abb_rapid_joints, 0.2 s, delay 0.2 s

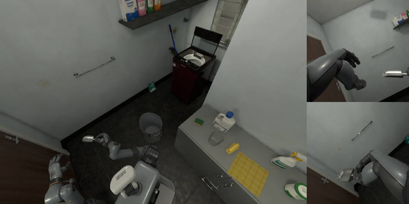R joints 15 15 -29 130 -28 -75 124, 581 -115 322, 82 53 -22, 53 -85 -7, 0, tips 17 37 123, 23 46 120, 6 57 124, -14 42 56. L joints 39 23 0 128 41 -74 20, 590 104 450, 52 -52 -68, -66 27 -71, 53, tips 17 -12 124, 27 -82 125, 6 -81 125, -16 -82 121. Torso joints 692. Base. Camera -100 -68 1301, 34 -50 -79, -88 -47 -8
T_ROB_R: MoveAbsJ [15.0,14.7,-28.6,130.2,-28.2,-74.6,124.0], vmax, fine, tool0;
T_ROB_R: g_MoveTo 0.0;
T_ROB_R: Set_thumb [17.1,37.5,122.7];
T_ROB_R: Set_index [23.5,45.9,120.3];
T_ROB_R: Set_middle [5.6,56.7,123.6];
T_ROB_R: Set_ring [-13.5,42.5,56.5];
T_ROB_L: MoveAbsJ [38.8,22.8,0.0,127.9,40.7,-73.9,20.3], vmax, fine, tool0;
T_ROB_L: g_MoveTo 53.3;
T_ROB_L: Set_thumb [16.9,-11.6,123.5];
T_ROB_L: Set_index [26.7,-81.7,124.5];
T_ROB_L: Set_middle [5.6,-81.2,124.8];
T_ROB_L: Set_ring [-15.7,-81.7,120.7];
Set_torso [692.1];
Set_base [0.0,0.0,0.0];

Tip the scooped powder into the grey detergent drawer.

T_ROB_R: MoveAbsJ [14.9,14.8,-28.4,130.2,-28.0,-74.4,124.0], vmax, fine, tool0;
T_ROB_R: Set_thumb [23.8,77.5,98.7];
T_ROB_R: Set_index [22.5,33.1,112.5];
T_ROB_R: Set_middle [5.6,27.7,102.5];
T_ROB_L: MoveAbsJ [38.9,22.7,-0.2,127.8,40.5,-73.9,20.4], vmax, fine, tool0;
Set_base [129.9,-5.9,-5.7];
